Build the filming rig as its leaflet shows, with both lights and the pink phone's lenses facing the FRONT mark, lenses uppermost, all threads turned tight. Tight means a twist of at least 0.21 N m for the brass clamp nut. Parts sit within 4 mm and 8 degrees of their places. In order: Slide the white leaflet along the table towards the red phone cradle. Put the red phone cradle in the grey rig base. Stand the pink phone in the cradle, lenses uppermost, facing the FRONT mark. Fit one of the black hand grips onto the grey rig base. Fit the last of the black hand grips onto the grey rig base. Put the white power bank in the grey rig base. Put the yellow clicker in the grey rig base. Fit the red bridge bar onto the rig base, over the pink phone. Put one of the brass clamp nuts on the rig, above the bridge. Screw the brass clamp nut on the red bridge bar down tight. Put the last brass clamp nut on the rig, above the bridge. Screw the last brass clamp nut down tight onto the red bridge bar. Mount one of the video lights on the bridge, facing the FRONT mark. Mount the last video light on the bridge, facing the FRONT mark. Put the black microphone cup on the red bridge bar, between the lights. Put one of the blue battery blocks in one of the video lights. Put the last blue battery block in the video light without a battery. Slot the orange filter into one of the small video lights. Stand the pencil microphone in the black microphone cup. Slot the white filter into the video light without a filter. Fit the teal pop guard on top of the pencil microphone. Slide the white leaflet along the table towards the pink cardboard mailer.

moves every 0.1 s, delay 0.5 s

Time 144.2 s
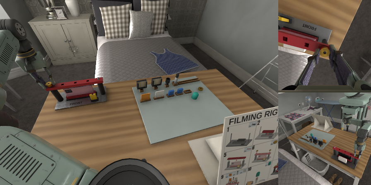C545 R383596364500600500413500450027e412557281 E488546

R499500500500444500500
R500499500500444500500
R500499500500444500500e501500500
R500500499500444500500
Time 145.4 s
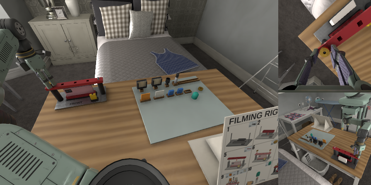C545 R383595363500600499593500463037e413555281 E488546

R501500500500444500500
R501500500500444500500
R501500500500444500500
R500500501500445500500e500499500
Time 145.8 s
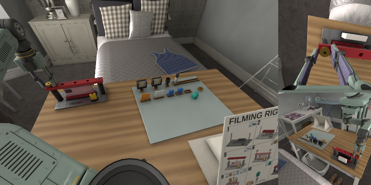C545 R383595363501600500590500544037e413553280 E488546

R500500501500444500500
R500500500500443500500
R500499500500444500500
R500499501500444500500
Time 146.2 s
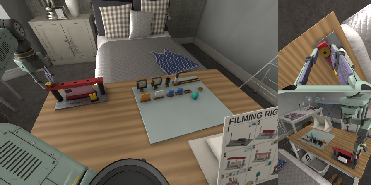C545 R383595363501600500528500596037e413552280 E488546

R501500501500444500500
R500501500500452500500
R500500500500462500463
R500500500500477500500
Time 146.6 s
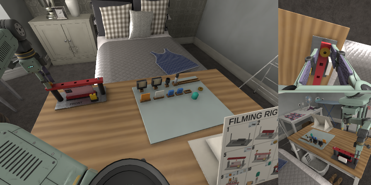C545 R384596363500600501449500586037e413551279 E488546

R500500500500490500500
R500500500500503500500
R501500500500515499500
R501500500500531499500
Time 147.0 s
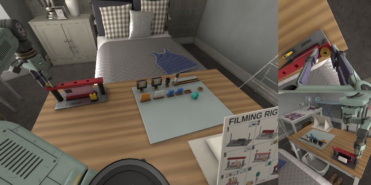C545 R384596364500600501403499526037e414549279 E488546

R501500500500545500500
R502500500500553500500
R502500499500554500500
R502500499500554500500
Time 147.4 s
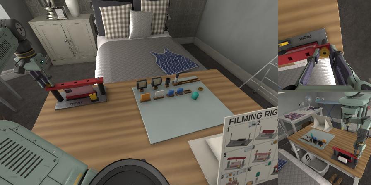C545 R383596363499600500400499507028e414548279 E488546

R501500499499554500500
R501500499500554500500
R501500499500554500500
R501500499499554500500
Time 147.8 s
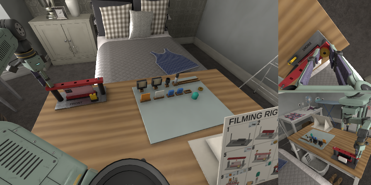C545 R383596363500600501419499559027e414550279 E488546

R501500498500554500500
R501500498500555500500
R501500498499553500500
R500500498499553500500
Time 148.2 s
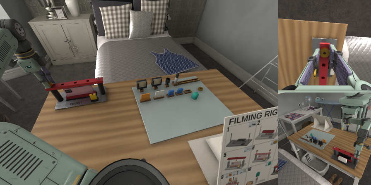C545 R383596363500600501484499599027e413551279 E488546

R500500498499554500500
R500500499499554500500
R500500499499554500500
R500500499499554500500
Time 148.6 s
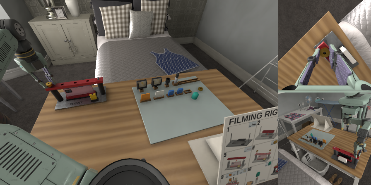C545 R383596363500600501558499581027e413553279 E488546

R500500499500552500500
R499500499500553501500
R499500499500553501500
R499500500500552501500
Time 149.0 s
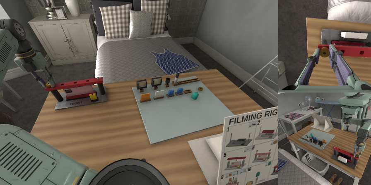C545 R383596364500600500598499518027e413554280 E488546

R500500500500553501500
R500500500500553501500
R500500500500552501500
R500500500500552500500
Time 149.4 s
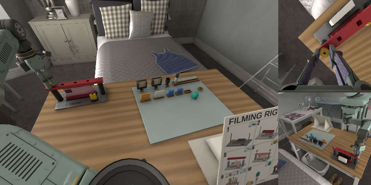C545 R383596364500600500582500443027e412555281 E488546

R500500500500553500500
R500500501500553500500
R500500501500551500500
R501500501500543500500
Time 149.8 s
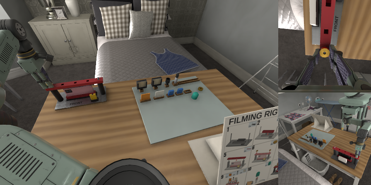C545 R383596364500600500528500404027e412556281 E488546

R501500501500532500500
R501500501500517500500
hold
hold
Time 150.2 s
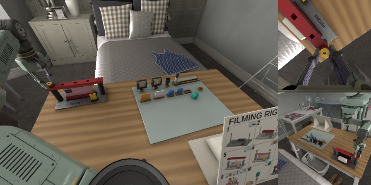C545 R383596364500600500446500416027e412557281 E488546

hold
R501500501500495500510
R501500501500488500500
R500500501500471500500
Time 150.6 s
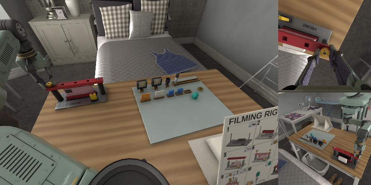C545 R383596364500600500413500451027e412557281 E488546

R499500500500453500500
R499500499500445500500
R500500500500443500500
R500500500500444500500
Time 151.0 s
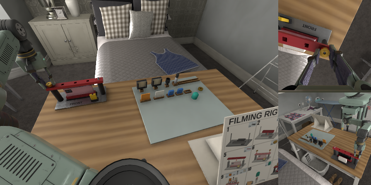C545 R383596364500600500413500451027e412557281 E488546

R500500500500444500500e500502500
R499500499500443500500
R499500499500443500500
R500500499500443500500
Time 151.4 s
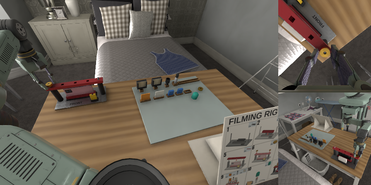C545 R383596364500600500456500410037e412556281 E488546

R500499500500443501500
R500500500500444501500
R500500500500444500500
R500500499500443500500
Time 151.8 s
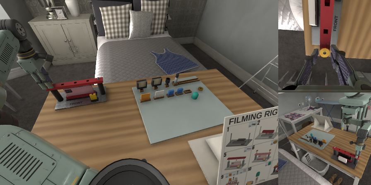C545 R383596364500600499535499406037e412556281 E488546

R501500499500443500500
R501500499500444500500
R500500500500443500500
R500500500500443500500
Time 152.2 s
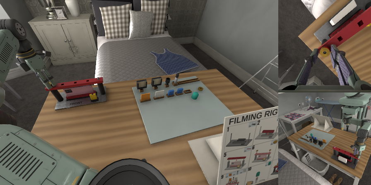C545 R383596363500600499593500463037e413555281 E488546

R501500500500443500500
R501500500500444500500
R500500500500444500500
R500500500500445500500
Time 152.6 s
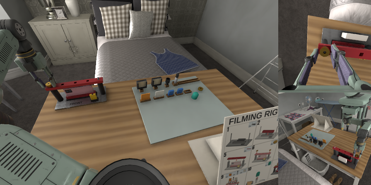C545 R383596363500600499594500534037e413554280 E488546

R501500501500444500500
R501500501500443500500
R500499501500443500500
R500499500500443500500
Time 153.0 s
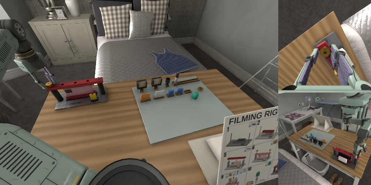C545 R384596363501600500528500596037e413552280 E488546

R500500500500446500500
R500500501500452500500
R500500501500462500463
R500500500500477500500e500501500
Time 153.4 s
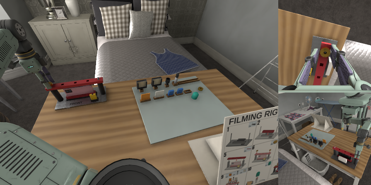C545 R384596363500600500450500587037e413551279 E488546

R500500500500489500500
R500500500500502500500
R501500500500514500500
R501500500500531500500
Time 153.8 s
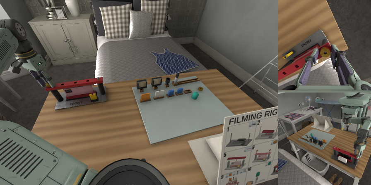C545 R384596363500600500404500526037e414548279 E488546

R501500500500546500500
R501500500500552500500
R501500500500553500500
R501500500500555500500
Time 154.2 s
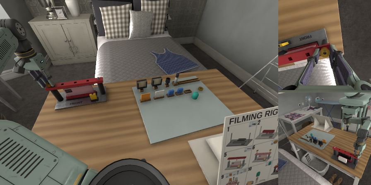C545 R384595363500600500400500505028e414548280 E488546

R501500500500555500500
R501500499500554500500
R501500499500554500500
R501500499500553500500
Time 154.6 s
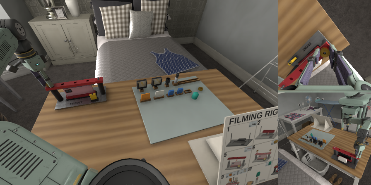C545 R383595363500600500419500559027e414550279 E488546

R501500499500554500500
R501500499499554500500
R501500499499554500500
R501500499499554499500
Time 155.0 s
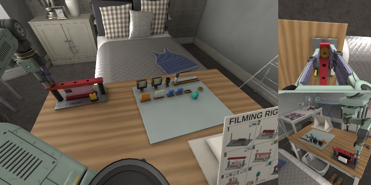C545 R383595363500600500485500599027e413551279 E488546

R501500499499554500500
R501500499499555500500
R500500499499554500500
R500500499499555500500
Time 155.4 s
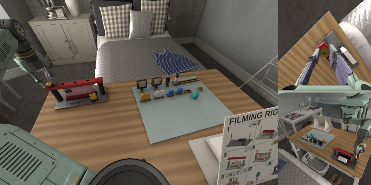C545 R383595363500600500558500582027e413553280 E488546

R500500499499554500500
R500500499500553500500
R500500499500553500500
R500500499500553500500
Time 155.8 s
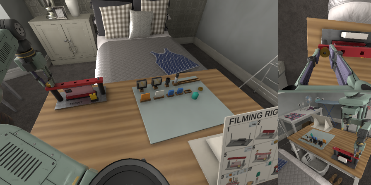C545 R383596364500600500598500518027e413554280 E488546

R500500499500554500500
R500500500500553500500
R500500500500552501500
R500500500500552501500
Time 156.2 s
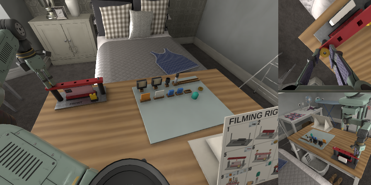C545 R383596364500600500582500443027e413555281 E488546

R500500500500553500500
R500500500500552500500
R500500500500550500500
R500500500500542500500
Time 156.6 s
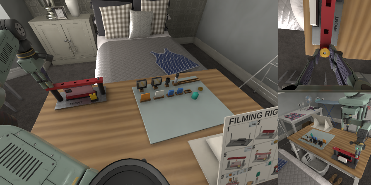C545 R383596364500600500518500402027e412556281 E488546

R500500500500531500500
R500500500500517500500
R500500501500506500500
hold
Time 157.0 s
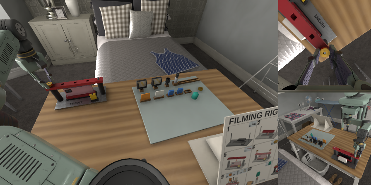C545 R383596364500600500445500417027e412557281 E488546

hold
R500500501500496500510
R500500501500488500500
R500500501500470500500
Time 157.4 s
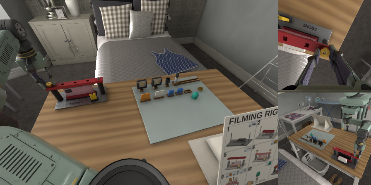C545 R383596364500600500413500451027e412557281 E488546

R500500500500454500500
R499500499500445500500
R499500499500444500500
R499500500500444500500
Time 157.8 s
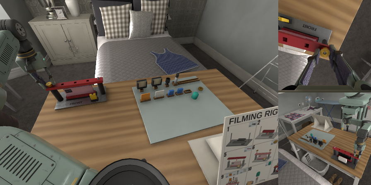C545 R383596364500600500413500450027e412557281 E488546

R500500500500444500500
R500500500500443500500
R500500499500443500500e499501500
R500500499500444500500
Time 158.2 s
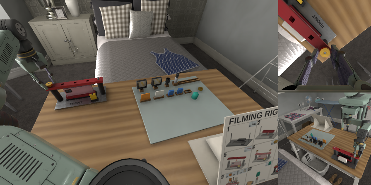C545 R383596364500600500456500410037e412557281 E488546

R500500500500443500500
R500500500500443500500
R500500500500444500500
R500500499500443500500
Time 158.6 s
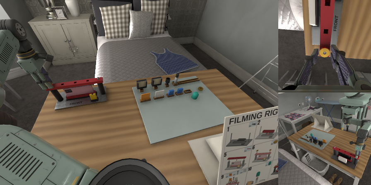C545 R383596364500600500536500407037e412556281 E488546

R500499499500443500500
R501500499500443500500
R501500500500446500500
R500500500500452500500
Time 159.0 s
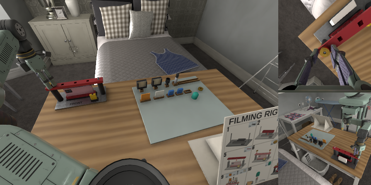C545 R383596363500600500593500463037e412556281 E488546

R500500500500462500463
R500500500500476500500
R500500500500490500500
R500500500500503500500
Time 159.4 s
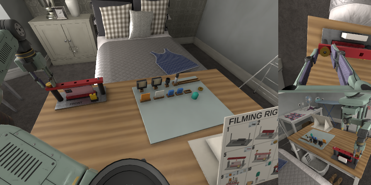C545 R383596363500600500590500543037e412554280 E488546

R500500499500514500500
R500500500500532500500
R499500500500548500500
R499500500500556500500
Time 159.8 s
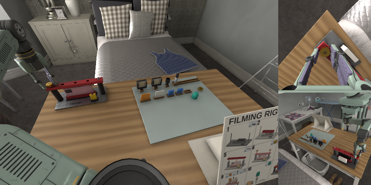C545 R383596363500600500554500584032e413553280 E488546

R499500500500556500500
R500500500500557500500
R500500500500557500500
R500500501500556500500
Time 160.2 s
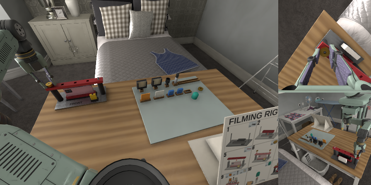C545 R383596363500600500569500572027e413554280 E488546

R500500501500556500500
R500500501500556500500
R500500501500557500500
R501500501500558500500
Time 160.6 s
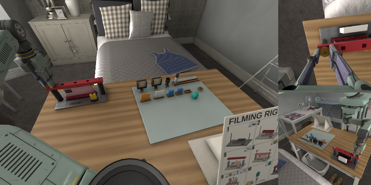C545 R383596363500600500600500498027e412555280 E488546

R501500501500557500500
R501500500500556500500
R501500500500553500500
R501500500500540500500
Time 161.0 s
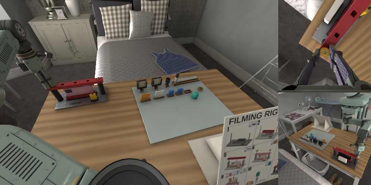C545 R383596363500600500567500426027e412556281 E488546

R501500500500525500500
R501500500500512500500
hold
hold
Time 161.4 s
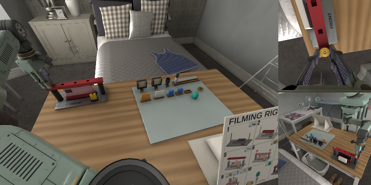C545 R383596364500600500490500401027e412557281 E488546

R501500500500509500500
R501500500500516500500
R501500499500519500500
R501500500500518500500
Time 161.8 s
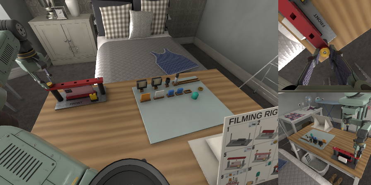C545 R383596364499600500452500412027e412557281 E488546

R500500500500512500500
R500500500
R500500500500502500500
hold
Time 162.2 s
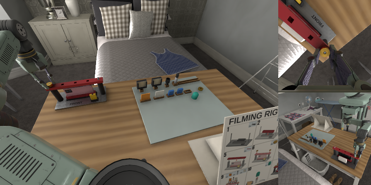C545 R383596364499600500442500418027e412557281 E488546

hold
R500500500500496500510
R500500500500490500500
R500500500500481500500
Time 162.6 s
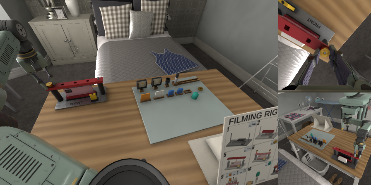C545 R383596364499600500430500429027e412557281 E488546

R499500500500473500500
R499500500500469500500
R500500500500469500463
R500500500500477500500
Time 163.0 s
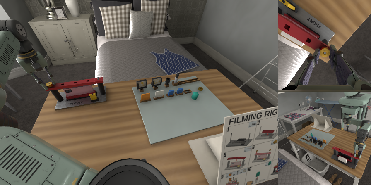C545 R383596364499600500432500426031e412557281 E488546

R500500500500490500500
R500500500500503500500
R500500500500512500500
R500500500500515500500
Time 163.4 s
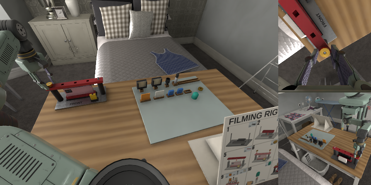C545 R383596364499600500466500406037e412557281 E488546

R499500500500515500500
R499500501500515500500
R499500501500517500500
R499500501501512500500
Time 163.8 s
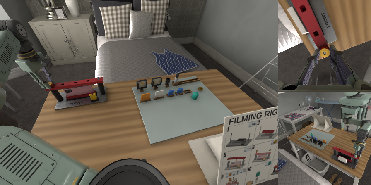C545 R383596364499600500475500403028e412557281 E488546

hold
hold
R499500501500503500510
hold
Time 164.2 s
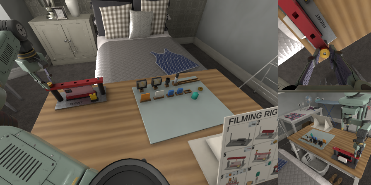C545 R384596363500600499459499409027e412557281 E488546

hold
hold
R500500500
hold
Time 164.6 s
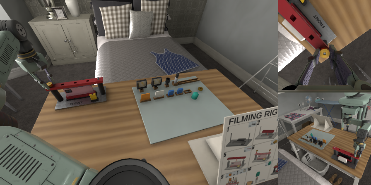C545 R384596363500600500452500412027e412557281 E488546

hold
R502487500
R508474501
R526473503
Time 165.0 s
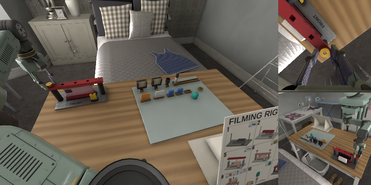C545 R383596364500600500450500414037e412557281 E488546

R544481505
R554490506e502486491
R556495505500499500504
R555498505500493500500
R554500506500487499500
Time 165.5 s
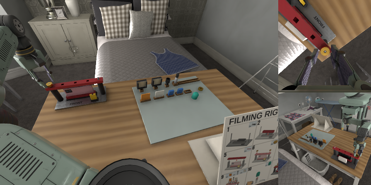C545 R385591364500600500449500414037e413554282 E488546

R554502506500483499500
R554503505500482499500
R552503505500481499500
R552503505500480499500
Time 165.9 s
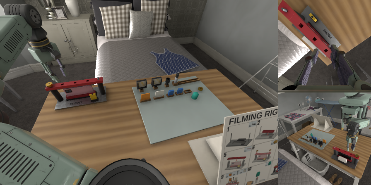C545 R405585366499600500450499413038e414549279 E488546

R553504506500480499500
R552504506500481500500
R553505505500481499500
R551505505500481499500
